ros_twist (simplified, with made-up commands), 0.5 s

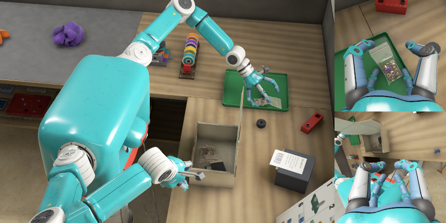R 336 -205 314, 13 57 -81, -67 -55 -49, 30, tips 0 -22 123, 22 0 123, 0 21 123, -22 0 123. L 519 492 43, 70 -23 -68, 23 -82 52, 87, tips 0 50 123, 50 0 123, 0 -50 123, -49 0 123. Base. Camera 570 -1098 1454, -21 69 -69, 96 27 -1

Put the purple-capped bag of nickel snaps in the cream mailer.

right_twist: {linear: {x: 0.000, y: 0.000, z: 0.000}, angular: {x: 0.00, y: 0.00, z: 0.00}}
right_gripper: {position: 0.029}
right_thumb: {thumb_x: 0.000, thumb_y: 0.000, thumb_z: 0.000}
right_index: {index_x: 0.000, index_y: 0.000, index_z: 0.000}
right_middle: {middle_x: 0.000, middle_y: 0.000, middle_z: 0.000}
right_ring: {ring_x: 0.000, ring_y: 0.000, ring_z: 0.000}
left_twist: {linear: {x: -0.003, y: 0.002, z: -0.005}, angular: {x: 0.00, y: 0.00, z: 0.00}}
left_gripper: {position: 0.078}
left_thumb: {thumb_x: 0.000, thumb_y: -0.008, thumb_z: 0.001}
left_index: {index_x: -0.010, index_y: 0.000, index_z: 0.000}
left_middle: {middle_x: 0.000, middle_y: 0.010, middle_z: -0.001}
left_ring: {ring_x: 0.010, ring_y: 0.000, ring_z: -0.001}
cmd_vel: {linear: {x: 0.000, y: 0.000}, angular: {z: 0.000}}
